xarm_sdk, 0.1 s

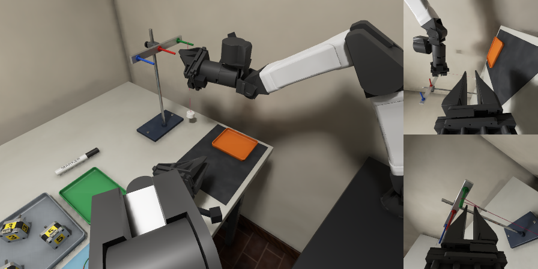R 701 -165 284, 94 35 -1, 12 -36 -93, 14. L 440 -7 130, 35 -93 -3, -28 -8 -96, 19. Camera 180 246 557, 54 -51 -67, -68 -73 0
right.set_servo_cartesian([701.0, -165.1, 284.0, -90.6, -22.3, -69.3])
right.set_gripper_position(163)
left.set_servo_cartesian([439.7, -6.7, 129.6, -91.6, -17.1, -158.8])
left.set_gripper_position(220)

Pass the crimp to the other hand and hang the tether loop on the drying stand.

right.set_servo_cartesian([694.6, -166.8, 272.6, -91.7, -22.2, -68.9])
left.set_servo_cartesian([439.7, -6.6, 129.6, -91.6, -17.1, -158.9])
left.set_gripper_position(213)
